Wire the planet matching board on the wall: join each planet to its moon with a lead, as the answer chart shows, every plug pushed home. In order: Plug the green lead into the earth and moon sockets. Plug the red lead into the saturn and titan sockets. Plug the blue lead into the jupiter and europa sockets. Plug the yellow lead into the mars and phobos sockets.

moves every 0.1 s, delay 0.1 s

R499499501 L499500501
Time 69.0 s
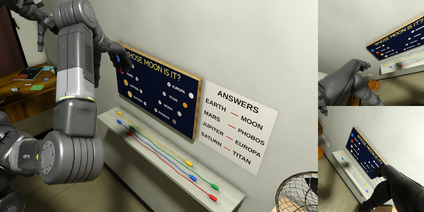C535 R464588417500600500546500589096t515488623i521606624m504606625r487607622l472604602e459588335 L403584473500600500454500411096t515512623i521394624m504394625r487393622l472396602e323566478

B500497495
B500489482
B500478465
B500468449
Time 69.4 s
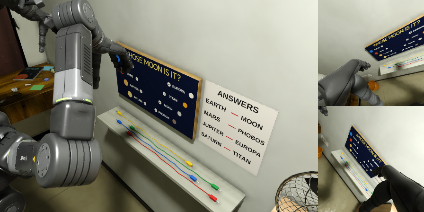C535 R465587413500600500549500587096t515488623i521606624m504606625r487607622l472604602e460588332 L407584471501600500452500413096t515512623i521394624m504394625r487393622l472396602e326566477

B499461438
B499457432
B499457432
B499461438
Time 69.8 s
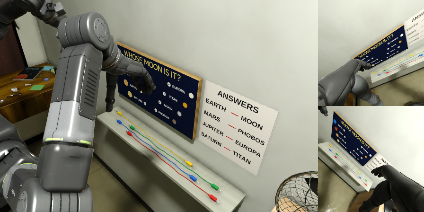C535 R482588382500600501563500577096t515488623i521606624m504606625r487607622l472604602e460589307 L435584450500600500437500423096t515512623i521394624m504394625r487393622l472396602e353566472

B499469450
B500479466
B500490483
hold
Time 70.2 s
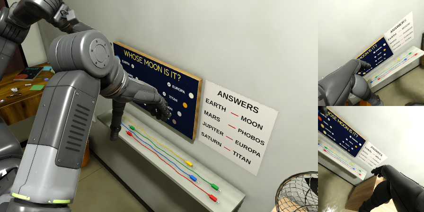C535 R489588359500600501573499568096t515488623i521606624m504606625r487607622l472604602e457588285 L451584432500600500427500432096t515512623i521394624m504394625r487393622l472396602e375566465

hold
hold
hold
hold
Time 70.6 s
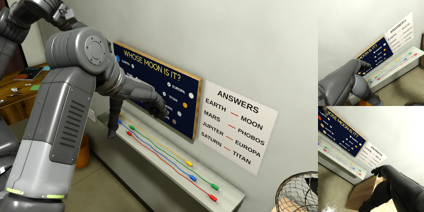C535 R488587360500600500573500568096t515488623i521606624m504606625r487607622l472604602e456588284 L450584434500600500427500432096t515512623i521394624m504394625r487393622l472396602e376566465

L501499499
hold
hold
hold
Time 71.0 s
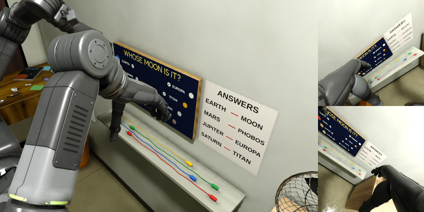C535 R489588359500600501573500568096t515488623i521606624m504606625r487607622l472604602e457588283 L451584432500600500427500432096t515512623i521394624m504394625r487393622l472396602e377566464

hold
hold
Li499500500m500513500r500505501
Li496500500m500539491r500528499l501515506
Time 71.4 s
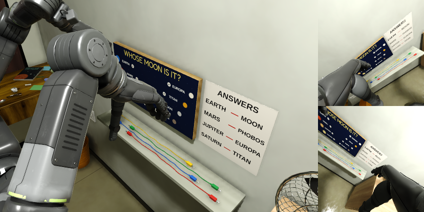C535 R488588359500600501573500568096t515488623i521606624m504606625r487607622l472604602e457588284 L451584433500600500427500432096t515512623i521394624m504394625r487393622l472396602e377566464

Li495500500m501556468r501560478l505546502
Li496500500m502545454r502558452l507562477
Lm502521461r504532448l506545454
Lr502506468l503516461
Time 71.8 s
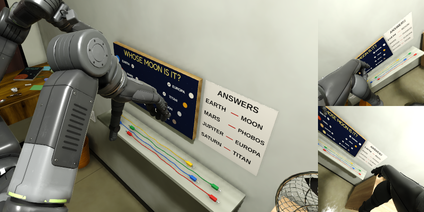C535 R488588359500600501573500568096t515488623i521606624m504606625r487607622l472604602e457588284 L451584433500600500427500432072t515512623i516395624m505455586r490459586l477455592e377566464

Ll500501479
Lr500500498l501500494
Ll501500497
Ri498500500m500487500r500495501
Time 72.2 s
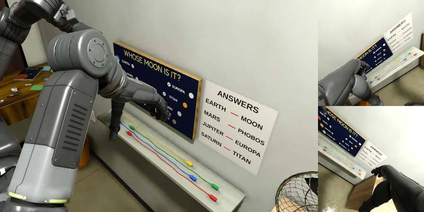C535 R488588359500600501573500568096t515488623i521606624m504606625r487607622l472604602e457588284 L451584433500600500427500432072t515512623i516395624m506456575r490460567l479462561e377566464

Ri496500500m500461491r500472499l501485506
Ri495500500m501444468r501440477l505454502
Rm502455454r502443452l507438477
Ri498500500m502479461r505469448l506455454
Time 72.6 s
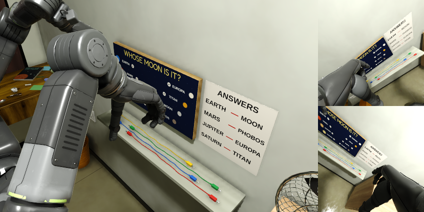C535 R488588359500600501573500568077t515488623i517605624m505555604r485557609l473569608e457588284 L451584433500600500427500432072t515512623i516395624m506456575r490460567l479461560e377566464

Rr502494470l504484459
Rr500500490l500499480
Rr500500498l501500497
R502503504502502502500t500504501i500496501r500500498l501500497 L500502503t500496501i499509501
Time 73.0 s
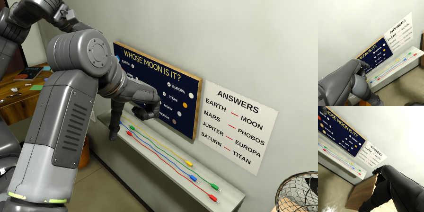C535 R488588359500600501573500568072t515488623i515605624m506544575r490540568l478539562e457588284 L451584433500600500427500432072t515512623i516395624m506456575r490460567l479461560e377566464

R508512511507505508500t500510501i500490501 L502508506501501501500t500490501i499515501e497498499
R515523519512509515500t500512501i500489501 L505514511502501503500t500489501i500515501e497498500
R521531524516513521500t500513500i500487500 L507518514502501504500t500487500i500513500e500502503
R523535527518515524500t500512500i500487500 L508522516502501504500t500488500i500513500
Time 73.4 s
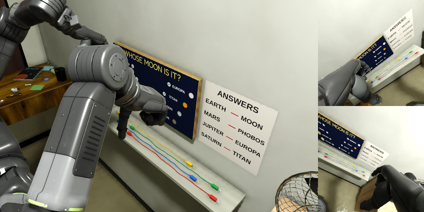C535 R492594364486598513579503561055t515499624i515594625m506544575r490540566l479539559e460592284 L452588435498600502426500432053t515502624i515411625m506456575r490460567l479461560e376565464

R524537528519516525500t500513500i500487500 L509527518503501504500t500488500i500512500
R523535528518516525500t500514500i500487500 L509528519503502503500t500488500i500512500
R521534526517516526500t500512500i500488500 L508528519503502503500t500489500i500512500
R520533525517516527500t500510500i500488500 L507528519503501504500t500490500i500510500
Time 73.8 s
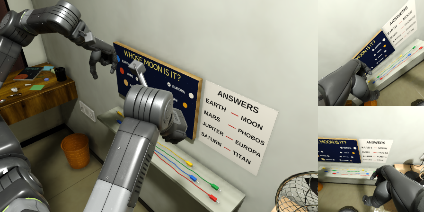C535 R501609376459580543587519545030t515515624i515577625m506544575r490540566l479539559e468605284 L456599442492600506425498434030t515486624i515427625m506456575r490460567l479461560e378569468

R519532523517515527500t500508500i500490500 L507529519503501504500t500491500i500505500
R520531522517515527500t500508500i500496500 L507529518503502503500t500490500i500503500e506510507
R519529521516515527500t500501500i500498500 L507529518503502503500t500496499i501507498m500500499r500500499l500500499
R517528521515515528500t500510497i501488497m500500498r500500499l500500499 L506528518503501503500t500501500i500501500
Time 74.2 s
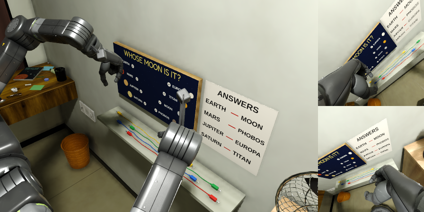C535 R509621387446547570583544534014t515526624i516567625m506544575r490540566l479539559e474621286 L459611450487599511424497436014t515475624i515434625m506457575r490460566l479461560e380575472

R516527520515515529500t500502500i500499500m499500500r499500500l500501500 L506529518503501503500t500499500
R516526519514515529500t501509498i501493498m500500499r500500499l500500499 L506529518504501502500t501487497i501509497m500500499r500500499l500500499
R515525518514515529500t500496501i499505501m500500501r500500501l500500501 L505530518504501502500t500499500i500499500m500500501r500500501l501500500
R515524518514514529500t500498501i499504501e499528505 L505530518503501503500t500498500i500501500m500500501r500500501
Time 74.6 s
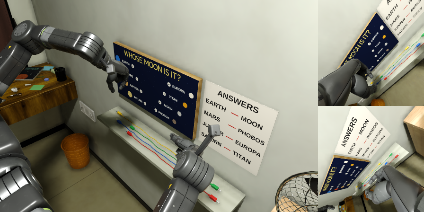C535 R516631395451508587566569530005t516532623i516560624m506544574r490540565l479539559e476636288 L462624457483597516423497437004t516468623i516441624m507457573r490460565l479461559e383580476

R514523517514514529500 L505529517503501503500t499504502i499494502l500500501
R513521516513514529500 L505529517503501502500
R512521516513513530500 L504530517504501502500
R512520515513513530500 L503529517504501502500
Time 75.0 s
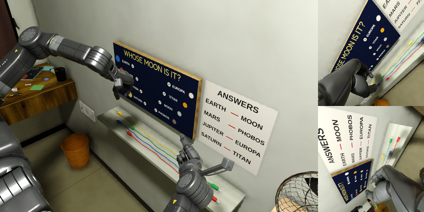C535 R523639402473474593539585535011t515529624i515565625m506544575r490540566l479539560e476648290 L465636465479596520422496437011t515472625i515436625m507456574r490460566l479461560e385586479

R512521514513513530500 L503530517504501503500i500499500
R512520513512513530500 L503530517504500503500
R512519513512513531500 L503530516504500502500
R511518512513512531500 L502530516504500502500
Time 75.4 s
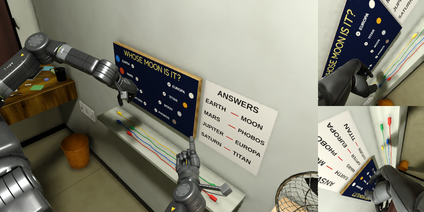C535 R531648408507452587508588547011t515529624i515565625m506544575r490540566l479539560e475658294 L466649472475593526422497438011t515472625i515435625m507456574r490460566l478461560e388592481

R511518511513512530500 L501530516504500502500
R511518510512512530500 L501530516504499503500
R512518509511512531500 L500531516505499503500e509514499
R512519508511512532500 L500531516505499503500e509513498
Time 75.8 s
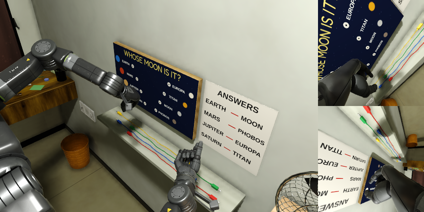C535 R537655412544448573481575564011t515529624i515565625m506544575r490540566l479539560e474664298 L467662479471591531422497437011t515472625i515435625m507456574r490460566l478461560e391599482

R512520507511512531500 L500530516505499502500
R512522506511512531500 L500530516505499502500
R512523505511513531500 L498531516505498503500
R513524504510514531500 L498530517506498503500
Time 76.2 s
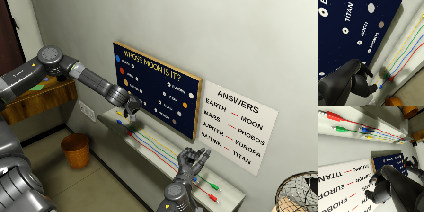C535 R544665414575465556465550579011t515529624i515565625m506544575r490540566l479539560e477663301 L468675486467587537423498436011t515472625i515435625m507456574r490460566l478461560e394606482

R513527503509515531500 L498530517506498503500
R513529502508516530500 L498530516506499503500e507524499
R512531502508518529500 L498530517506499503500e507532500
R510530503508520527500 L498529518506499503500e505532500
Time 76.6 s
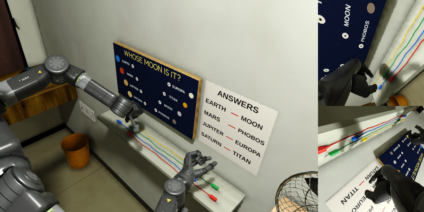C535 R551679414594497533468523592011t515529624i515565625m506544575r490540566l479539560e482660306 L467688493462582543425500434011t515472625i515435625m507456574r490460566l478461560e398615481

R508530504507522525500 L498528519506498503500e504530498
R507529505507524524500 L497528519506498503500e504531497
R507527506507526523500 L498527519506499503500
R506524507508528521500 L498524519506500502500
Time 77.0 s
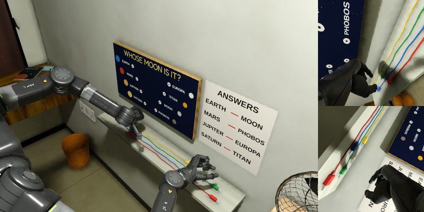C535 R556693415595530503495505600011t515529624i515565625m506544575r490540566l479539560e484664315 L467700501457576548427502432011t515472625i515435625m507456574r490460566l478461560e400628481

R506522508508529519500 L499520518505500502500e502523495
R505521509509530517500 L498517517504499501500e500524496
R505519509509531515500 L499515516502499501500
R504519509509531513500 L499512514502500500500
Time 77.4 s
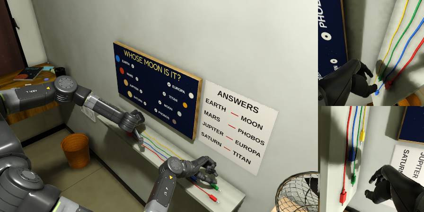C535 R558704417578556472536497593011t515529624i515565625m506544575r490540566l479539560e484673332 L467709509454572552428504431011t515472625i515435625m507456574r490460566l478461560e400638479

R504517508509530511500 L500509511502500500500
R503513506508526508500 L499505508
R502506503504515504500 L499502504
hold
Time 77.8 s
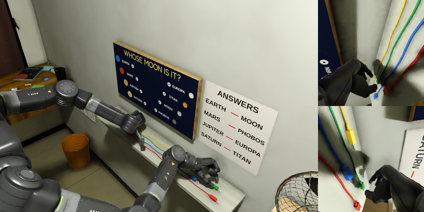C535 R559712419553570453570495572011t515529624i515565625m506544575r490540566l479539560e481677353 L467712513454571554428505431011t515472625i515435625m507456574r490460566l478461560e401642477

hold
hold
hold
hold
R498498500 L498498501
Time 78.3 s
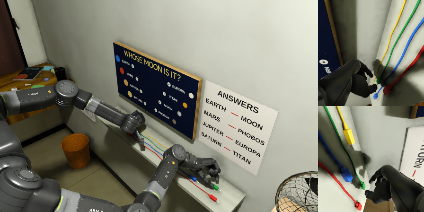C535 R559712419552570452571495571011t515529624i515565625m506544575r490540566l479539560e480677355 L467712513454571554428505431011t515472625i515435625m507456574r490460566l478461560e401642477

R498497500
hold
hold
hold
R498505500501500500500 L498506500
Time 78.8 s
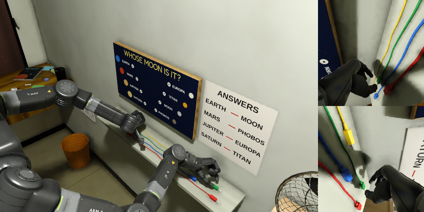C535 R559712419553570452571495571011t515529624i515565625m506544575r490540566l479539560e480677355 L467712513454571554428505431011t515472625i515435625m507456574r490460566l478461560e401642478

R497512499 L498512499
R497514499 L498514499
R499510500 L498510500
R499506500 L498506500
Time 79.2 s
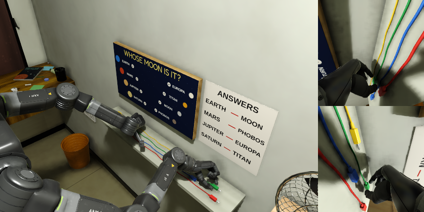C535 R559717419552571453571495571011t515529624i515565625m506544575r490540566l479539560e479678355 L467717513454571554428505431011t515472625i515435625m507456574r490460566l478461560e401645476

R498502500
hold
Rt500503500i500498500 Lt501496500i500502500
Rt500505500i500496500 Lt501494500i500505500
Rt500506500i500496500 Lt501493500
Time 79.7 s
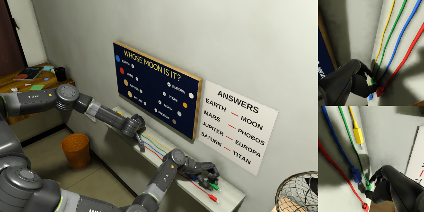C535 R558718419552571453571495571010t514529624i515565625m506544575r490540566l479539560e479679355 L467718513454571554428505431011t514471625i515435625m507456574r490460566l478461560e401646476

Rt501505500i501495500 Lt501493499i500505500
Rt501505500i501495500 Lt502493499i501505500
Rt501505500i500497500 Lt502493499i501505500
Rt501506498i500495498m500500499r500500499l500500499 Lt502494498i501505498r500500499l500500499
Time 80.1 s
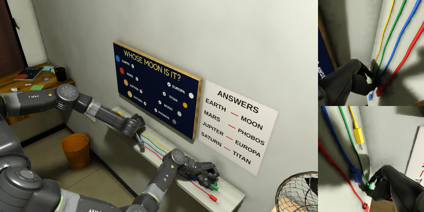C535 R558718419552571453571495571002t514534625i516560626m506544574r490540566l479539560e479679355 L467718513454571554428505431003t513466625i516441626m507456574r490460566l478461560e401646476

Rt502511496i502490496m500500497r500500497l501500497 Lt503486496i502512496m500500497r500500497l501500498
Rt501507497i501492497 Lt504480493i503518493l501500497
R499498500i501493498m500500497r500500497l501501497 Li503519493m500500497r500500497
R498497500m500500497r500500497l501500497 L499498499500501500500m500500497r500500497l501500497
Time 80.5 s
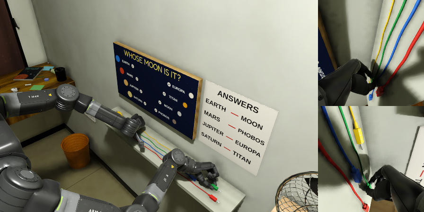C535 R558718419552571453571495571001t514536624i516559625m506544572r490540564l479539557e479679355 L467718513454571554428505431000t513464624i516442626m507456572r490460564l479461558e401646476

R494490502500497500500m500500497r500500497l500500498 L498490498500503499500m500500497r500500497
R487481503500494500500m500500497r500500497l500500498 L495480496500507499500m500500497r500500497l501499498
R478473506500490499500 L492470495500512499500m500500497r500500497l500500498
R470470509500485499500m500500497r500501498l500501498 L489465494500516499500e473474531
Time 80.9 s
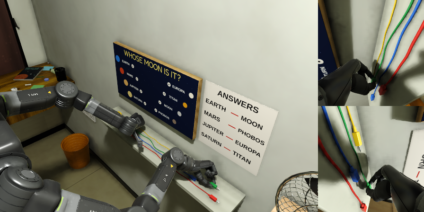C535 R556715420554571455567495574001t514535624i516559625m506544569r490540560l479539555e479679353 L466714513457571556424506435000t513465625i516442626m507456569r490460561l479461555e399642480

R465470513499482500500t501509497i501492497m500500497r500501498l500501498 L487462495500519499500m500500497r500499498l500500498
R464471516499481501500t502511497i502490497m500500497 L487462496500519499500
R464471519499481500500t502512496i502488496m500500497r499501498l500501499 L487462497499519499500m500500497r500499498
R464473520499480500500t502514495i502487495m500501498l500501499 L487463498499519499500m500499498r499499499l500499499
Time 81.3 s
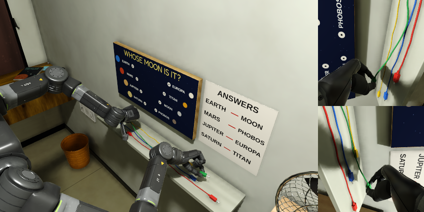C535 R544703425564570469548495587001t514536624i516559625m507544565r490541558l479541552e480678344 L462700511473571565411507456000t513465625i516442626m507456565r490460558l479460553e386630492

R464474521499480500500t502515495i502485495r500501499 L487463499500519499500e462471518
R465474521499481500500t502516494i503484494r500501499 L488463499500519499500
R465474523499481501500 L488463500500519499500m500500499r500499499l500499499
R466475524499481501500t502513496i502487495m500500499r500501499 L488463501499519499500
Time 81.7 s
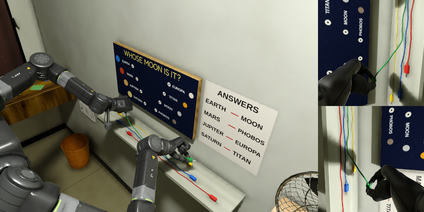C535 R530692435570570487522496597001t515536624i516559625m507545563r490542556l478542551e482676342 L458684510493571570402508482001t513465625i516442626m507455563r490459557l478460552e371619500

R467475526500480500500t502514495i501485494 L489462502499519499500e457478508
R468476526500480500500t502513496i501487495 L490462503500519499500e460477504
R468476527499481500500t502512496i502489496 L490463503500519499500e462478501
R469476528499481501500t502513495i502487495 L491462504499519499500
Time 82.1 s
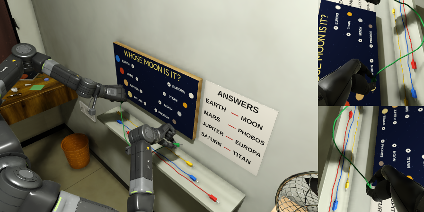C535 R516683446571570506494497600001t515536624i516558625m507545562r490543556l478542551e485672345 L455670511514572569401510509001t513465625i516442626m507455563r490458556l478459551e354610503

R470477529499480501500t501508497i501492497 L492462505499520499500
R472478529500481500500t501507498i500493498 L493463506500519499500
R476481526500483500500t501509497i501492497 L495467505500517499500
R480484523500485501500t501508498i501493498 L497471504500514499500e487480492
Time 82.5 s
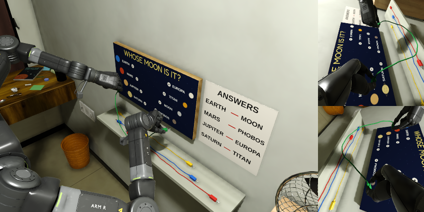C535 R504673459567570524467499594001t514535624i516559625m507545562r490543556l478542551e487667354 L452655512533571562407511536001t513465625i516442626m507455563r490458556l478459551e340601502

R484485521500487501500 L499474504500513499500e491489495
R485486522500488500500t501507498i501494498 L501476505500512499500e493503501
R487486522500488500500m500500501 L502476507500512499500e495516506
R488487523500487500500i501493498r500500501 L503477507500513500500e498528510
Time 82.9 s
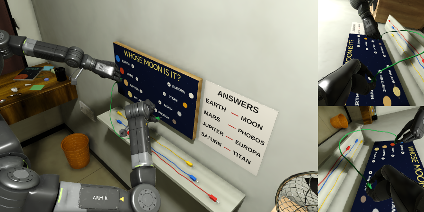C535 R496667469561571537449499586002t514535624i516559625m507545562r490543556l478542551e488663362 L453643514545570554416513553001t513465625i516442626m507455563r490458556l478459551e335596500

R490488526500487500500 L507476509500515500500e507529510
R495488527500487500500 L512477511500516499500e517524508
R501492523500491500500t501508498i501491497 L515484511500512499500e521513504
R506495517t502510497i502489496r499500499 L515492509
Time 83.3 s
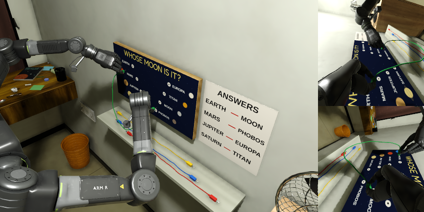C535 R492663481553571547434500575002t514536624i516559625m507545563r490543557l478542551e487658371 L456634519556570544428513569001t513465625i516442626m507455563r490458556l478459551e337606504

R505498508t502512497i502488496 L510496504
Rt501507498i501494498 L504497500500500499500
hold
hold
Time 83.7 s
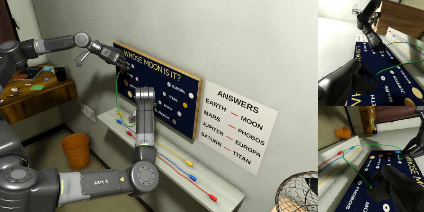C535 R494662486551571548432500573001t515536624i516559625m507545563r489543556l478542551e486656376 L460632522558570541432514572001t513465625i516442626m507455563r490458556l478459551e343608504

R500499499t501506498i501493498
hold
hold
L501499497
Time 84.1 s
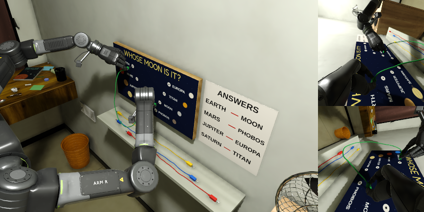C535 R494662486551571548432500573002t515535624i516559625m507545563r489543556l478542551e486656376 L460632522558570541432514572001t513465625i516442626m507455563r490458556l478459551e343608504

hold
hold
hold
R500499499
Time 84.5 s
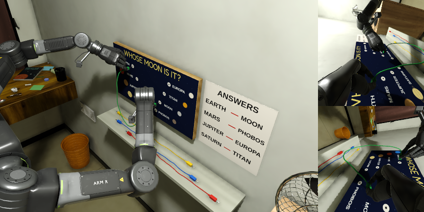C535 R493662486551571548432500573002t515535624i516559625m507545563r489543556l478542551e486656376 L461632521558570541432514572001t513465625i516442626m507455563r490458556l478459551e343608504

hold
hold
hold
hold
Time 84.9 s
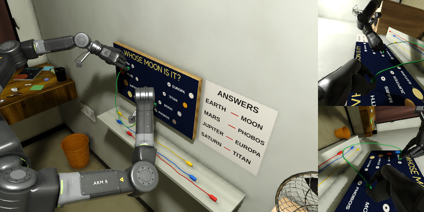C535 R494662486551571548432500573002t515535624i516559625m507545563r489543556l478542551e486656376 L461632521558570541432514572001t513465625i516442626m507455563r490458556l478459551e343608504

hold
hold
hold
hold
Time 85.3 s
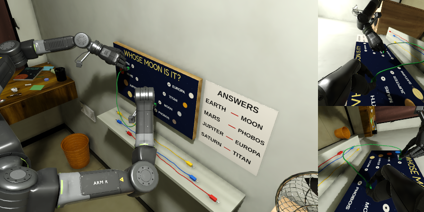C535 R494662486551571548432500573002t515535624i516559625m507545563r489543556l478542551e486656376 L461632521558570541432514572001t513465625i516442626m507455563r490458556l478459551e343608504

hold
hold
hold
hold
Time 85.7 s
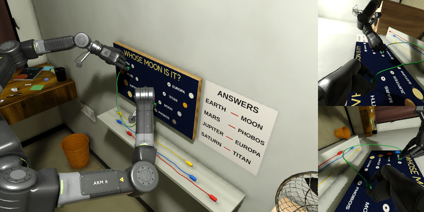C535 R494662486551571548432500573002t515535624i516559625m507545563r489543556l478542551e486656376 L461632521558570541432514572001t513465625i516442626m507455563r490458556l478459551e343608504

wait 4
R501499499499499501500 L500498499500500501500
R503499500498499502500 L501497500499500502500
R505499501498498502500 L503497501
R505499502 L504498502
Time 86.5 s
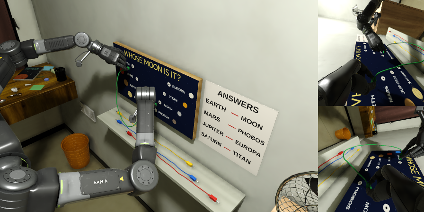C535 R494662486550572548431500572002t515535624i516559625m507545563r489543556l478542551e486655376 L461632522558571541432514572001t513465625i516442626m507455563r490458556l478459551e344608504

R505499502 L504498503
R504498502 L503498502
R504498502 L503498502
R503498502 L504499502
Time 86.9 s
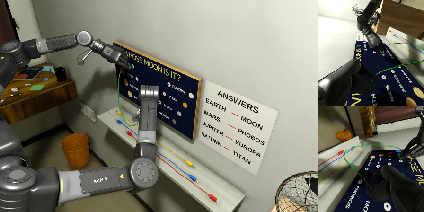C535 R496662488549573548430500571002t515535624i516559625m507545563r489543556l478542551e486654378 L462632523557571540432514572001t513465625i516442626m507455563r490458556l478459551e346608504

R503499502 L504499501
hold
R502500500t499508498i501491497 L502499500500500500500
Rt499510497i502489496 L501500500
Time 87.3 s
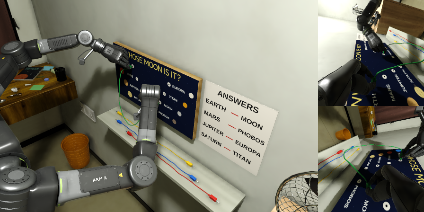C535 R497662489548573548430500571002t515536624i516559625m507545563r489543556l478542551e485653379 L463631524557572540432514572001t514465625i516443626m507455563r490458556l478459551e348608504

Rt499511497i502488496
Rt500513495i502486495
Rt500515495i502485495
Rt501516494i503484494
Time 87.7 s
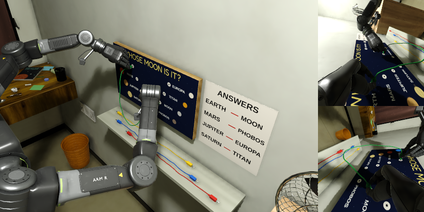C535 R497662489549573548430500571001t514536624i516558625m507545563r489543556l478542551e485653379 L464632524557572540432514572001t514465625i516442626m507455563r490458556l478459551e348609504

hold
R501499500t502519493i504481492 L501499500t503474490i504524489r500499500
R503499501t501514496i502486495m500500499 L503499501t504471488i505526487
R504499502t501511496i500488495 L504499503i505527487
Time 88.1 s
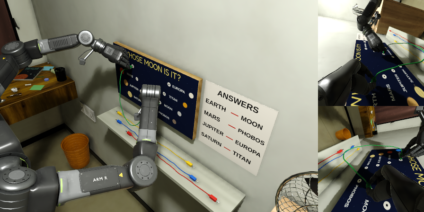C535 R497662489549573548430500572000t514536624i518558625m507545563r489543556l478542551e485653379 L464632524557572540432514572000t514464625i516443626m507455563r490458556l478459551e348609504

R504500503t501514495i499485494 L505499504
R506500504t501517494i501482493 L505500505
R508500505t502520493i503480492 L506500506
R509500505t502522491i504478490 L507500507
